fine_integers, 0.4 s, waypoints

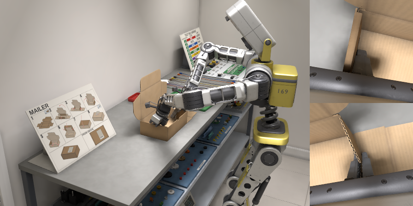R 490 -64 874, 49 -10 -87, -20 -98 0, 6. L 545 165 869, 39 -1 -92, -20 -98 -8, 0. Base. Camera 69 1688 1699, 27 -88 -38, -96 -29 0
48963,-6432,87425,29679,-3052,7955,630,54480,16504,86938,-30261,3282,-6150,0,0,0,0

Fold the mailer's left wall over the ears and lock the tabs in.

48979,-6731,87136,29718,-3006,7926,0,52984,13240,95409,-31137,3166,-4986,4000,22,8,0
